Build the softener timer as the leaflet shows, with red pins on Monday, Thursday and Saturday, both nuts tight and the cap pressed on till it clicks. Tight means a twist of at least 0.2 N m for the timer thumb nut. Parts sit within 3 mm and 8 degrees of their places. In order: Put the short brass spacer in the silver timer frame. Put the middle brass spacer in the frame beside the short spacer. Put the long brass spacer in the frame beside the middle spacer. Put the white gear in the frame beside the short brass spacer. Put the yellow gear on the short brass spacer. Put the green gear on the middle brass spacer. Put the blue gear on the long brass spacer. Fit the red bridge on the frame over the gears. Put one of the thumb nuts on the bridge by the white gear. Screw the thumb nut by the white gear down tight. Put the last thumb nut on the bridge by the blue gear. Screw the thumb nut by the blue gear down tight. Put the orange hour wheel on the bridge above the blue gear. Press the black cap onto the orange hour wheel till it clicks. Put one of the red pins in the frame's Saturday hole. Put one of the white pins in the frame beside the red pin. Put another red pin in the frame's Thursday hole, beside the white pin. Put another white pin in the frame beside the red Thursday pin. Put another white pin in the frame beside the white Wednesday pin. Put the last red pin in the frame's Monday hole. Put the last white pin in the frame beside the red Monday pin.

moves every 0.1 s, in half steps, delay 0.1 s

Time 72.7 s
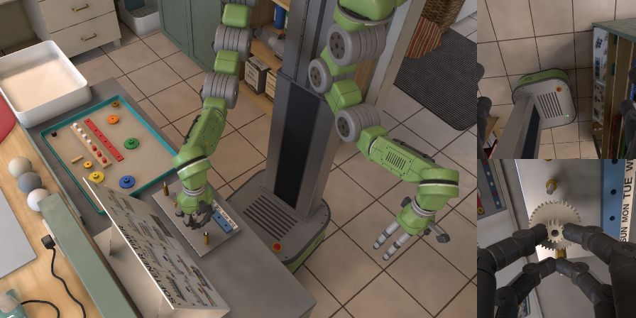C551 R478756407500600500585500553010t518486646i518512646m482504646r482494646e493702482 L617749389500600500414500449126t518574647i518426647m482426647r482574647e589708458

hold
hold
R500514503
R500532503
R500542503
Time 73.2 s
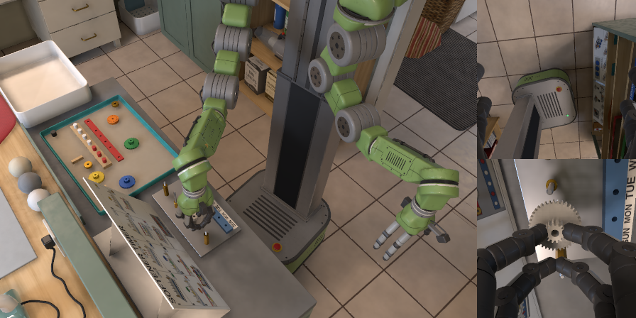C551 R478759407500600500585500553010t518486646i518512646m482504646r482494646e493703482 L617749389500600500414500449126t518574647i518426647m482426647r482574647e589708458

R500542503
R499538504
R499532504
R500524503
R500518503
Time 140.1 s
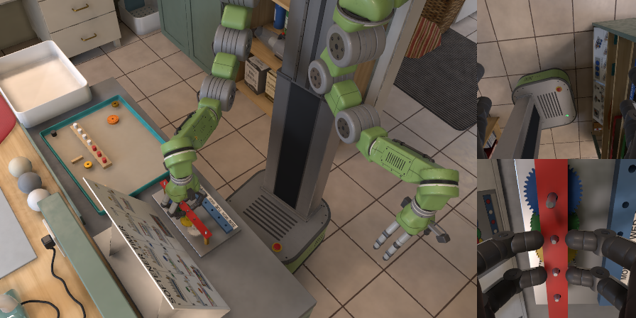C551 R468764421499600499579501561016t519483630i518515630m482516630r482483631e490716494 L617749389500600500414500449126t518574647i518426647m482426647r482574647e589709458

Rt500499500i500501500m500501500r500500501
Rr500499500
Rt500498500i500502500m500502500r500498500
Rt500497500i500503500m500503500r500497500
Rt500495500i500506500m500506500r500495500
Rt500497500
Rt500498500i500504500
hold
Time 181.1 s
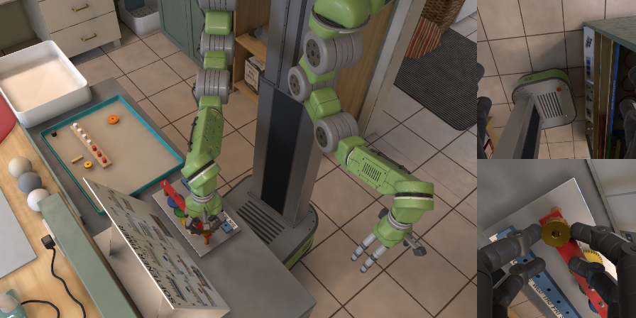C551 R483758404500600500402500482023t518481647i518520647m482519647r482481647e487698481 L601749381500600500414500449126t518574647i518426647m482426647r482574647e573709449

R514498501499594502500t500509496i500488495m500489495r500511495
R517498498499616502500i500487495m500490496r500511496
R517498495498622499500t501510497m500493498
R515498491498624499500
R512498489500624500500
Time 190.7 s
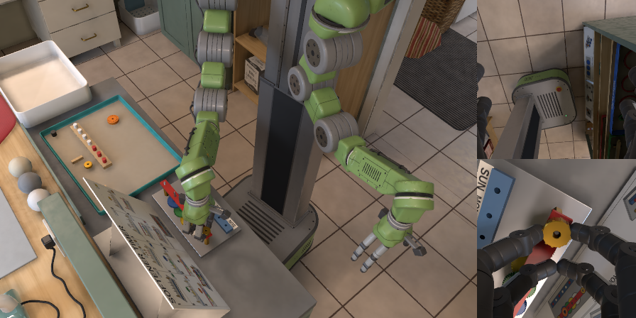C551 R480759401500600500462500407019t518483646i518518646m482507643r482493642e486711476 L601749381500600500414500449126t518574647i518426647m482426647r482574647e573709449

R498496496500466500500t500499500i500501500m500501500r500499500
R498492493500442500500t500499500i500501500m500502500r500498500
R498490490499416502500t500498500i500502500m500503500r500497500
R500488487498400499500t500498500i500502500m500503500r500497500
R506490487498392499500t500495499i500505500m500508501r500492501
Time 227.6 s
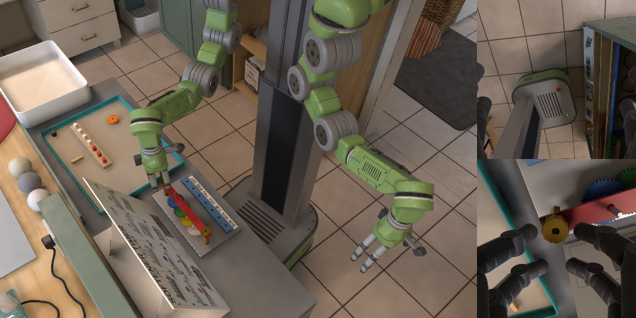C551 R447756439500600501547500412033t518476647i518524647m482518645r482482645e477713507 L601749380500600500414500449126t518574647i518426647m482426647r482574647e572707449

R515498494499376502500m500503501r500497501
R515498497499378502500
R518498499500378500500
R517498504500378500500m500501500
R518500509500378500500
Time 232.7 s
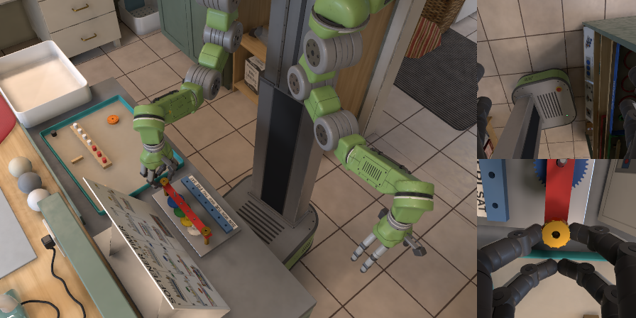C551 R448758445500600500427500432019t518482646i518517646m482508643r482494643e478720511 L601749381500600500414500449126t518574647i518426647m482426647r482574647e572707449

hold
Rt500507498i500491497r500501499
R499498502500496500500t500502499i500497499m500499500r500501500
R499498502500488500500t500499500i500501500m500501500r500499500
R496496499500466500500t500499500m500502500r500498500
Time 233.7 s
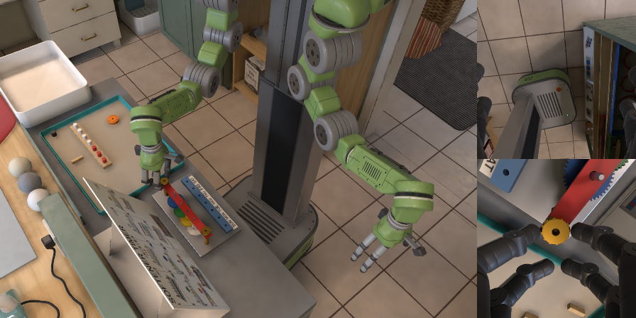C551 R446757442500600500485500401029t518477646i518522646m482513643r482488643e477716509 L601749381500600500414500449126t518574647i518426647m482426647r482574647e572707449

R503498487500384500500
R507498488500384500500m500505502r500495502
R510498490498386499500r500497501
R512498492498386499500
R515500494500386500500m500501500
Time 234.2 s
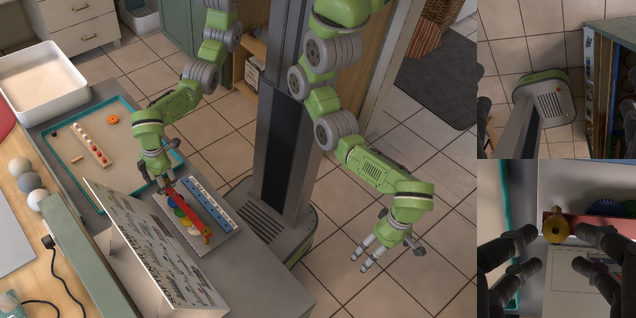C551 R448756438500600500577500436032t518476646i518524646m482523647r482477646e477711507 L601749380500600500414500449126t518574647i518426647m482426647r482574647e572707449

R518498497500384500500
R517498501500384500500
R517498504500386500500
R517500508500386500500
R514498511498386499500
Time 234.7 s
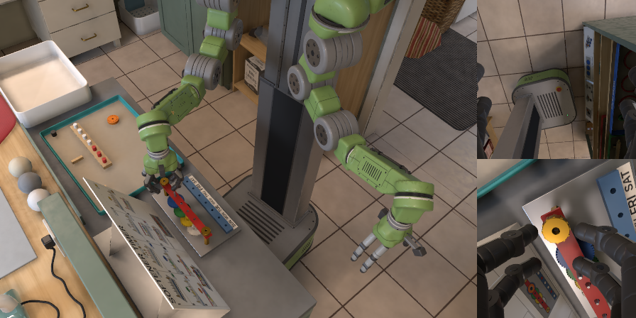C551 R452756437500600500597500523032t518476646i518524646m482524647r482477647e479707508 L601749380500600500414500449126t518574647i518426647m482426647r482574647e572707449

R512500514498386499500
R510500516500386500500e507494516
R509498517500384500500e506504515
R505498519500384500500e506508515
R501498521500384500500e503506515
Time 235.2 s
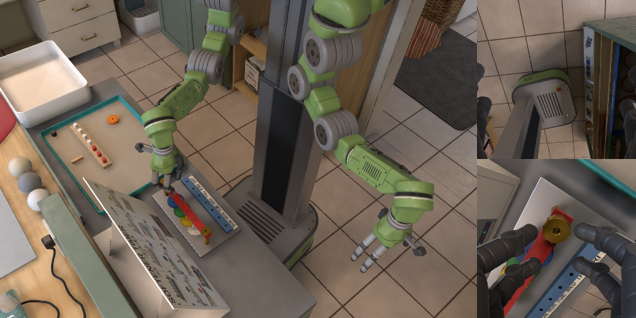C551 R455756440500600500521500598032t518476646i518524646m482524647r482477647e481705512 L601749381500600500414500449126t518574647i518426647m482426647r482574647e572707449

R497500520500386500500e502504514
R492504519500384500500e501508511
R491508518500384500500e500508510
R488508516500384500500e499506507
R487508513500392500500e498498506
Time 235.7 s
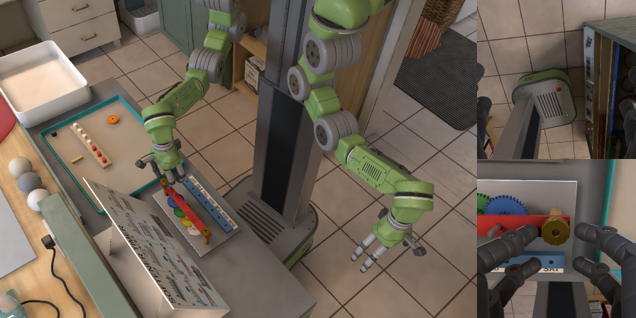C551 R454757444500600500427500569032t518476646i518524646m482524647r482477647e481707515 L601749381500600500414500449126t518574647i518426647m482426647r482574647e572707449

R491506508500430500500e498498503
hold
hold
R500498503500500500500
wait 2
R500498503500502500500t500502500i500497500m500497500r500503500
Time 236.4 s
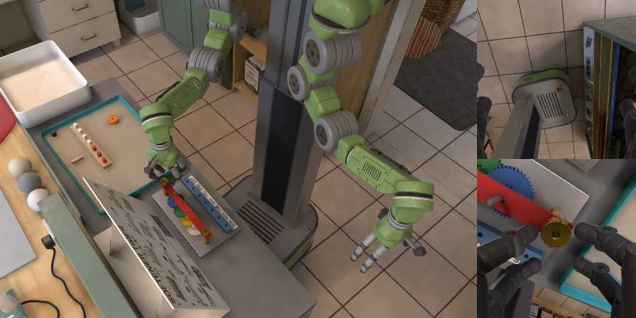C551 R452758445500600500406500533032t518476646i518524646m482524647r482477647e481707516 L601749380500600500414500449126t518574647i518426647m482426647r482574647e572707449

Rt500504500i500495500m500495500r500505500
R500498503500506500500t500504500
R502498501500516500500t500504500i500495500m500495500r500505500
R507498498500552500500t500504500i500495500m500496500r500504500
R512498494500592500500t500501499i500497499m500497499r500503499
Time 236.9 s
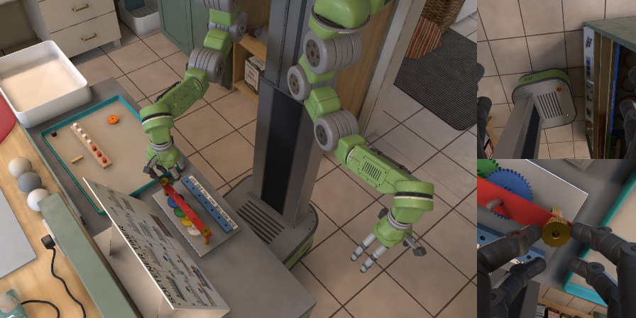C551 R452758445500600500408500538024t518480646i518520647m482519647r482481647e481707516 L601749381500600500414500449126t518574647i518426647m482426647r482574647e572707449

R512500492499616502500t500504498i500492497m500494497r500506497
R510500488499620502500t500507497i500488495m500490496r500510496
R508500486498620499500t500508497m500490496r500510496
R504498485498622499500t500508498i500488496
R500498484500622500500t500508498m500496499r500504499
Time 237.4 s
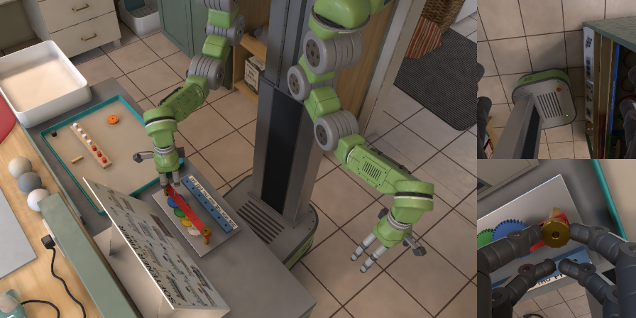C551 R455758442500600500477500597020t518482645i518517646m482509643r482491643e481712513 L601749381500600500414500449126t518574647i518426647m482426647r482574647e572707449

R495498483500620500500i500488496
R493498487500620500500
R489498488500620500500i500487495
R486500492500620500500
R484500495500620500500
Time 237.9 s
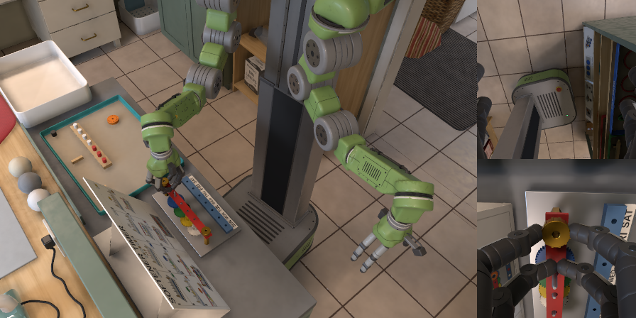C551 R453758438500600500582500558019t518482646i518517646m482507643r482493643e479716508 L601749381500600500414500449126t518574647i518426647m482426647r482574647e572707449

R481498498500622500500
R482498501500622500500e492506494
R482500506499620502500e493500499
R483500509500620500500e495498503
R484498513500620500500e496502505
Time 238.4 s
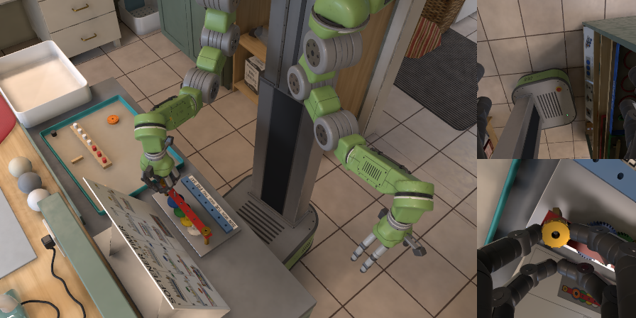C551 R449758437500600500590500456019t518482646i518517646m482507643r482493643e477719506 L601749380500600500414500449126t518574647i518426647m482426647r482574647e572707449

R488498516500620500500e497502507
R491500518500620500500e500502510
R494500521500622500500e500500513
R498500522500620500500e503498515 Le500502500
R501500521500620500500
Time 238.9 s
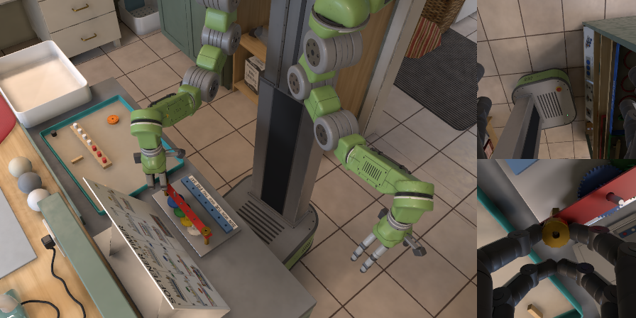C551 R446758441500600500504500400019t518482646i518517646m482507643r482493643e476719508 L601749380500600500414500449126t518574647i518426647m482426647r482574647e572707449

R507500521500620500500
R509500517500614500500
R506500512500574500500
hold
R500498503500504500500t501507498i500490497m500499500r500501500
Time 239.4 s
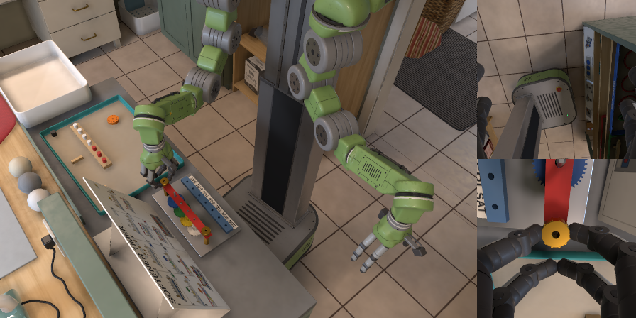C551 R448759444500600500427500432019t518482646i518517646m482507643r482493643e478722511 L601749381500600500414500449126t518574647i518426647m482426647r482574647e572707449

Rt500506498i500491498m500501501r500499501
Rt500503499i500495499m500502501r500498501
R499500504500496500500t500501500i500498500m500501500r500499500
R499498502500488500500t500500499i500500499m500500499r500500499
R496496499500466500500t500499499i500501499m500500499r500500499
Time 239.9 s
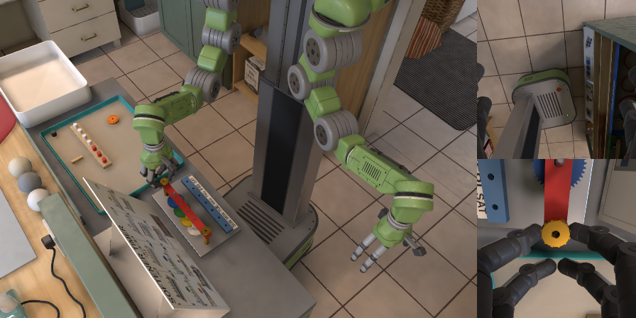C551 R447758444500600500427500431020t518481646i518518647m482508644r482492644e478722511 L601749381500600500414500449126t518574647i518426647m482426647r482574647e572707449

R494494495500440500500t500498500i500502500m500502500r500498500
R493492492500416500500t500498500i500502500m500503500r500497500
R496490489500398500500t500495500i500505500m500508501r500492501
R498492486500390500500m500511502r500489502
R500494484498388499500t500497500m500511503r500489503
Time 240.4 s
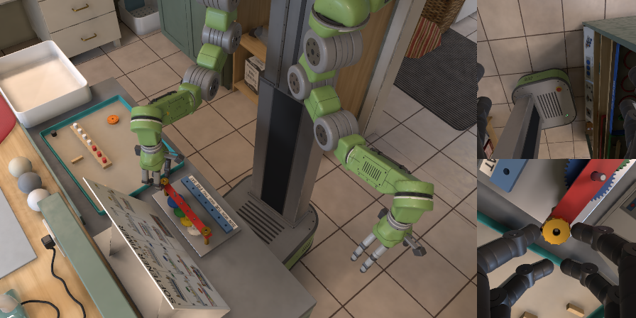C551 R446757442500600501486501401029t518477646i518522646m482513643r482488643e477719509 L601749381500600500414500449126t518574647i518426647m482426647r482574647e572707449

R503496487498388499500t500500501i500501500m500508502r500491502
R504498488499390502500m500505502r500495502
R509498489499390502500m500503501r500497501
R512498492500390500500
R515498494500388500500
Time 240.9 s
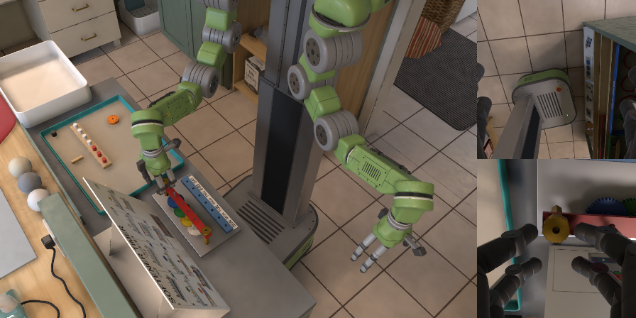C551 R448756438500600500575500434032t518476647i518524646m482523646r482477646e477714507 L601749380500600500414500449126t518574647i518426647m482426647r482574647e572707449

R518500497500388500500m500501500r500499500
R517500501498388499500
R516498503498388499500
R515498507500390500500
R515498510500390500500
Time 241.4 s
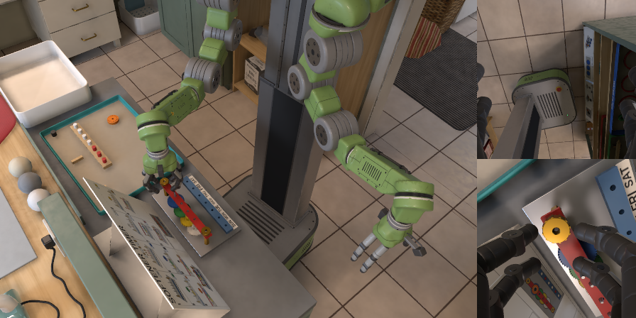C551 R452756437500600500596500528032t518476647i518524646m482524646r482476646e478710508 L601749380500600500414500449126t518574647i518426647m482426647r482574647e572707449

R514504514500388500500
R513506516500388500500
R509508517500388500500
R505508517498396499500e506482518 Le500502500
R503506512498434499500e503490512
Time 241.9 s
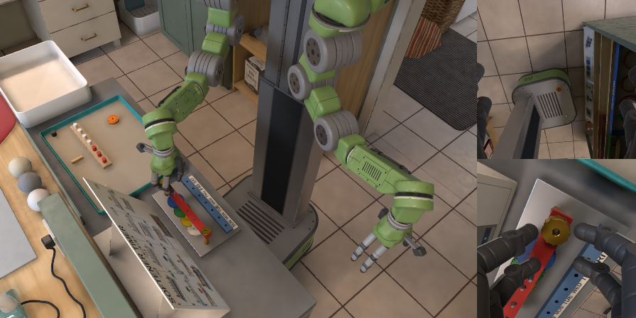C551 R455758440500600500529500596032t518476647i518524646m482524646r482476647e481707511 L601749381500600500414500449126t518574647i518426647m482426647r482574647e572707449

R502502507500474500500
hold
hold
R507502501t500504499i500498500m500498500r500501500
R509504502500502500500t500506499i500496500m500495500r500503500
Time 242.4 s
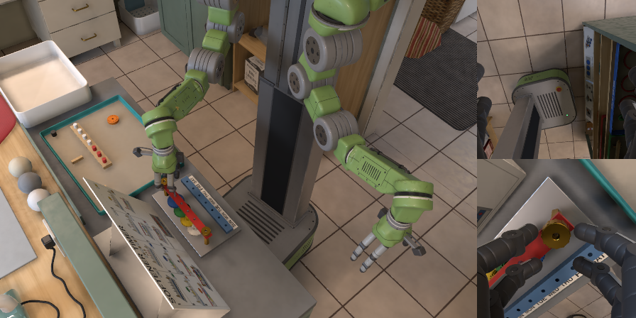C551 R454758441500600500510500600032t518476647i518524646m482524646r482478646e481705513 L601749381500600500414500449126t518574647i518426647m482426647r482574647e572707449

R507504501501506498500t500505500r500503501
R506504499501514498500t500504500i500496500m500495500r500503501
R502506494503550500500t500503500i500496500m500496500r500503501
R499506492503588500500t500501500i500499500m500499500r500499500
R494504488502610501500t500504498i500495498m500495498r500501499
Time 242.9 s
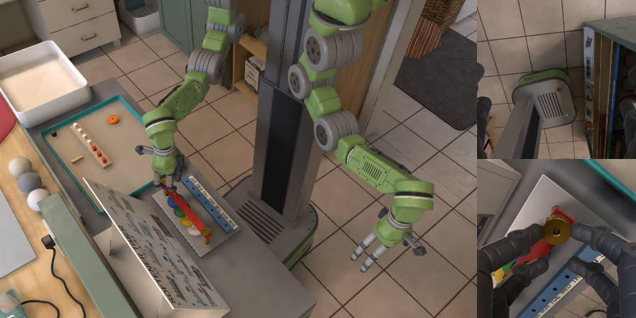C551 R455758440500600499532500595023t518481647i518520647m482518646r482484646e481706512 L601749381500600500414500449126t518574647i518426647m482426647r482574647e573707449

R489502488502614501500t500508497i500490497m500491497r500508497
R485500493500614500500t500510497i500488496m500489496r500512496
R484498497498612499500t500509497
R483498502500612500500t501510497i500489496m500494498
R483498505500612500500m500497499
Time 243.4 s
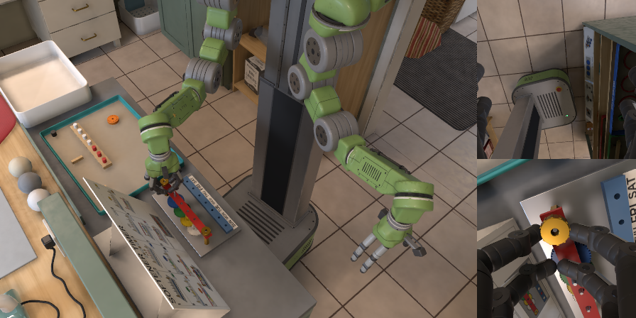C551 R452759436500600500597500524019t518482647i518517646m482507643r482493643e479711508 L601749380500600500414500449126t518574647i518426647m482426647r482574647e573707449

R484498507500614500500
R487498510500606500500
R493498509500570500500
hold
hold
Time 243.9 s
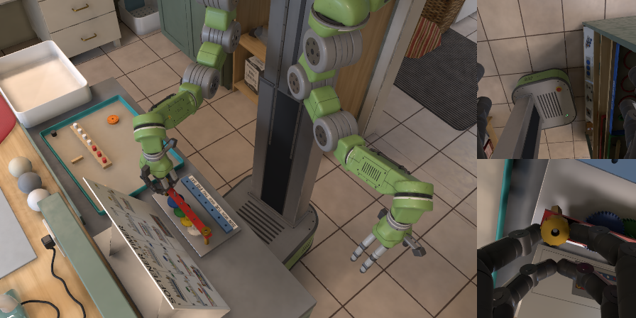C551 R448759437499600500585500447019t518482647i518517646m482507643r482493643e477714507 L600749380500600500414500449126t518574647i518426647m482426647r482574647e572707449

hold
Rt500513495i500486495m500495498r500505498
Rt500521491i500475489m500485492r500515492
Rt500525487i500469483m500479487r500521487
Rt501525487
R503498505500502497500t501527487i500467483m500478488r500522488
Rm500479488
R506498505500502500500
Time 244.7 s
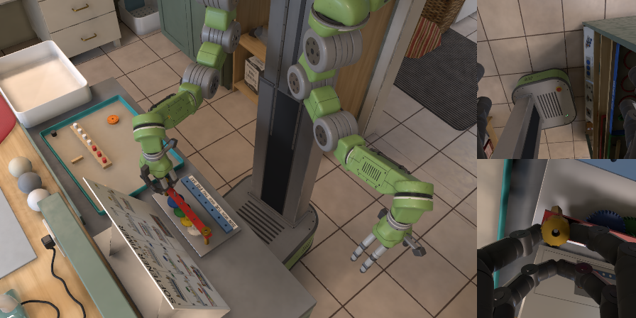C551 R448759437500600500584500446017t518483646i518517645m482505642r482495642e477715507 L601749380500600500414500449126t518574647i518426647m482426647r482574647e573707449

R506498505500506500500
R502498507500520500500
R501498508500534497500
R501498508500540497500
R501498508500538500500
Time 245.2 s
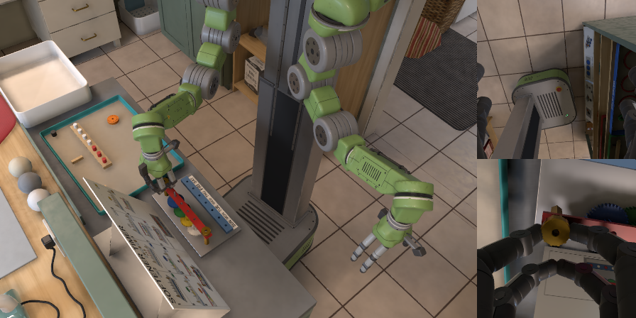C551 R447759438500600500574500432017t518483646i518517646m482505642r482495642e477715507 L601749380500600500414500449126t518574647i518426647m482426647r482574647e573707449

R504498508500526500500
hold
hold
hold
R505498507501518498500
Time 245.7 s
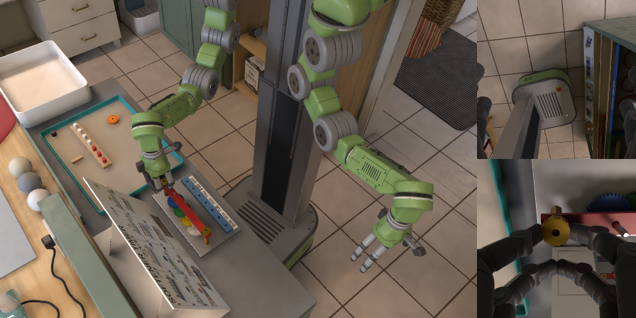C551 R447759438499600500562500422017t518484646i518517646m482505642r482495642e477716507 L601749380500600500414500449126t518574647i518426647m482426647r482574647e573707449

R504498508500538500500
R502498510498552499500
R504498511498552499500
R504498508500534497500
R506498505501514498500
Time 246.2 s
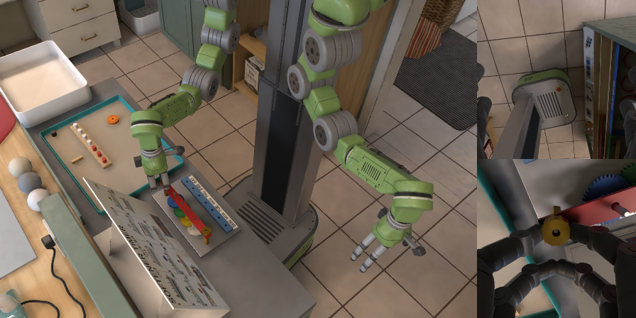C551 R446759440499600500532500405017t518484646i518517646m482505642r482495642e477718508 L600749381500600500414500449126t518574647i518426647m482426647r482574647e573707449

hold
hold
R506498505498520499500
R507498508498540499500
R505498509498552499500
